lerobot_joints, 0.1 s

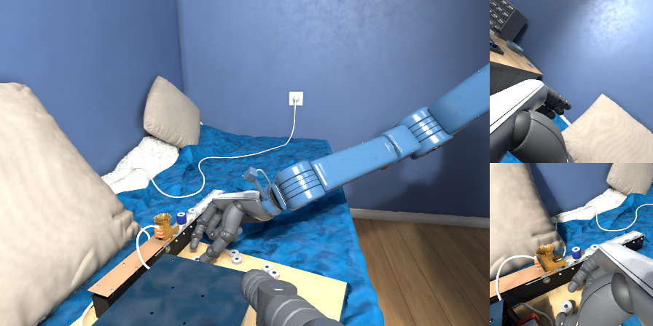R joints 37 27 -58 85 -5 -60 127, 883 -130 43, 52 42 -74, 63 -78 0, 24, tips 21 35 177, 22 99 178, 9 62 105, -14 57 94, -30 55 85. L joints -4 15 8 122 20 -32 75, 740 319 311, 76 -62 -18, -64 -75 -13, 136, tips 21 15 175, 30 -148 177, 6 -149 178, -18 -150 173, -40 -147 146. Torso joints 255. Camera 666 419 447, 19 -93 -32, -98 -19 -2
{"right_j1.pos": 37.0, "right_j2.pos": 26.9, "right_j3.pos": -58.4, "right_j4.pos": 84.7, "right_j5.pos": -5.2, "right_j6.pos": -60.1, "right_j7.pos": 127.0, "right_grip.pos": 18, "right_thumb_x.pos": 21.1, "right_thumb_y.pos": 34.6, "right_thumb_z.pos": 176.6, "right_index_x.pos": 21.5, "right_index_y.pos": 98.8, "right_index_z.pos": 178.1, "right_middle_x.pos": 8.7, "right_middle_y.pos": 61.8, "right_middle_z.pos": 105.4, "right_ring_x.pos": -13.8, "right_ring_y.pos": 57.0, "right_ring_z.pos": 93.8, "right_little_x.pos": -30.4, "right_little_y.pos": 55.5, "right_little_z.pos": 84.9, "left_j1.pos": -4.1, "left_j2.pos": 14.8, "left_j3.pos": 8.2, "left_j4.pos": 121.6, "left_j5.pos": 19.9, "left_j6.pos": -31.8, "left_j7.pos": 75.4, "left_grip.pos": 100, "left_thumb_x.pos": 21.3, "left_thumb_y.pos": 15.4, "left_thumb_z.pos": 175.3, "left_index_x.pos": 29.9, "left_index_y.pos": -148.4, "left_index_z.pos": 177.0, "left_middle_x.pos": 5.6, "left_middle_y.pos": -149.0, "left_middle_z.pos": 177.9, "left_ring_x.pos": -17.8, "left_ring_y.pos": -149.8, "left_ring_z.pos": 172.6, "left_little_x.pos": -39.9, "left_little_y.pos": -147.0, "left_little_z.pos": 145.9, "t1.pos": 255.4}

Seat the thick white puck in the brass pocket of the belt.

{"right_j1.pos": 36.5, "right_j2.pos": 25.9, "right_j3.pos": -58.4, "right_j4.pos": 82.9, "right_j5.pos": -6.5, "right_j6.pos": -59.1, "right_j7.pos": 127.7, "right_grip.pos": 13, "right_thumb_x.pos": 22.1, "right_thumb_y.pos": 34.6, "right_thumb_z.pos": 176.6, "right_index_x.pos": 21.5, "right_index_y.pos": 97.8, "right_index_z.pos": 178.1, "right_middle_x.pos": 8.7, "right_middle_y.pos": 61.8, "right_middle_z.pos": 106.4, "right_ring_x.pos": -14.8, "right_ring_y.pos": 57.0, "right_ring_z.pos": 93.8, "right_little_x.pos": -29.4, "right_little_y.pos": 55.5, "right_little_z.pos": 84.8, "left_j1.pos": -4.2, "left_j2.pos": 14.9, "left_j3.pos": 8.2, "left_j4.pos": 121.7, "left_j5.pos": 19.9, "left_j6.pos": -31.8, "left_j7.pos": 75.4, "left_grip.pos": 100, "left_thumb_x.pos": 21.3, "left_thumb_y.pos": 15.4, "left_thumb_z.pos": 175.3, "left_index_x.pos": 29.9, "left_index_y.pos": -148.4, "left_index_z.pos": 177.0, "left_middle_x.pos": 5.6, "left_middle_y.pos": -149.0, "left_middle_z.pos": 177.9, "left_ring_x.pos": -17.8, "left_ring_y.pos": -149.8, "left_ring_z.pos": 172.6, "left_little_x.pos": -39.9, "left_little_y.pos": -147.0, "left_little_z.pos": 145.9, "t1.pos": 255.5}
